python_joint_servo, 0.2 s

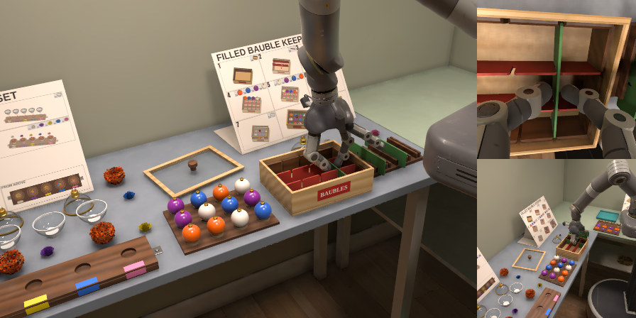R joints -55 53 -52 126 50 43 53, 463 34 859, -4 -13 -99, -25 -96 14, 10, tips 0 -18 176, 30 124 158, 0 16 179, -30 124 158. Torso joints 822. Base. Camera -213 811 1455, 70 -51 -49, -62 -78 -7
arm.servo_j([-0.966, 0.922, -0.903, 2.197, 0.874, 0.753, 0.927])
arm.gripper.move(0.010)
arm.move_thumb(0.000, -0.018, 0.176)
arm.move_index(0.030, 0.124, 0.158)
arm.move_middle(0.000, 0.016, 0.179)
arm.move_ring(-0.030, 0.124, 0.158)
torso.move(0.822)
base.move(0.000, 0.000, 0.000)

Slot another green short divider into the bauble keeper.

arm.servo_j([-0.980, 0.907, -0.924, 2.201, 0.847, 0.768, 0.938])
arm.move_index(0.030, 0.125, 0.157)
arm.move_middle(0.000, 0.015, 0.179)
arm.move_ring(-0.030, 0.123, 0.158)
